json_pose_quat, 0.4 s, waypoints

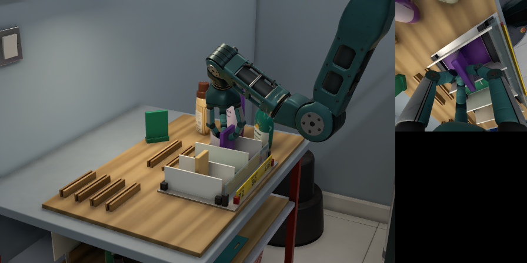R 335 -296 956, -6 -8 -99, 4 100 -8, 4, tips 0 -6 149, 17 10 151, -5 3 151. Base. Camera 490 1038 1519, -6 -92 -38, -100 6 0
{"arm": {"position": [0.335, -0.296, 0.956], "rotation": [0.029, -0.023, -0.998, 0.042], "gripper": 0.004, "thumb": [0.000, -0.006, 0.149], "index": [0.017, 0.010, 0.151], "middle": [-0.005, 0.003, 0.151]}, "base": [0.000, 0.000, 0.000]}

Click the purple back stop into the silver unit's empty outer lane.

{"arm": {"position": [0.334, -0.296, 0.943], "rotation": [0.031, -0.023, -0.998, 0.039], "gripper": 0.030, "thumb": [0.000, 0.016, 0.133], "index": [-0.018, -0.010, 0.123], "middle": [0.028, -0.016, 0.119]}}
